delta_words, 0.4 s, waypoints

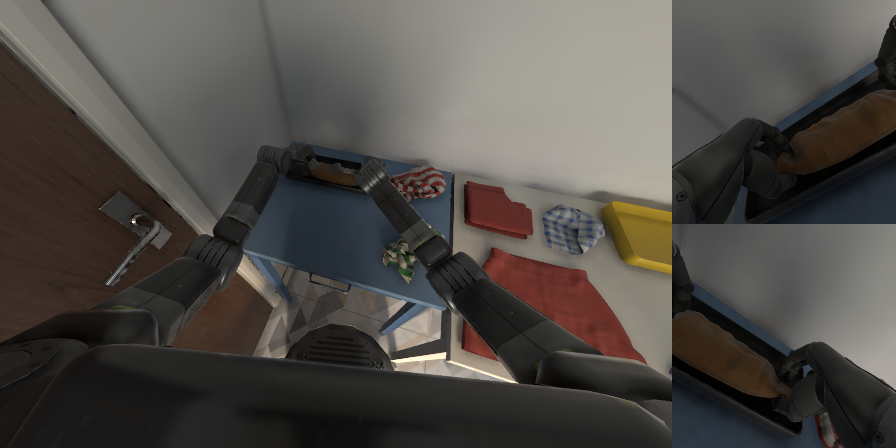R 98 574 558, -2 96 27, 25 -26 93, 26, tips 15 26 125, 24 67 125, 6 67 125, -10 40 66, -21 39 59. L -98 574 612, 14 96 23, -25 26 -93, 25, tips 15 -27 124, 24 -67 126, 6 -67 125, -10 -40 66, -21 -39 59. Base. Head 5 55. Camera 1372, 0 84 54, 100 0 0

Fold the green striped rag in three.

R right 1 up 2 away 1 open 2t500499500i500501500m500501500l500500500 L up 2 away 1 open 2t500501500i500500500m500499500r500500500l500500500 B500500500
